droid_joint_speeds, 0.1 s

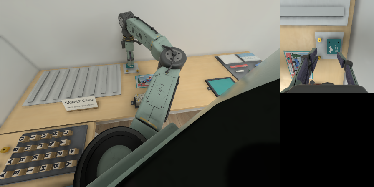R joints 65 99 -86 69 98 -98 -60, 762 -312 887, -1 1 -100, 91 -42 -1, 60. Torso joints 605. Base. Head -33 55. Camera 216 -39 1324, 47 -31 -82, -55 -83 0

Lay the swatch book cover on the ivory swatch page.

[-0.17, -0.03, -0.26, -0.29, 0.05, 0.22, -0.14, 0.50, -0.007, 0.000, 0.000, 0.00, 0.00, 0.00]
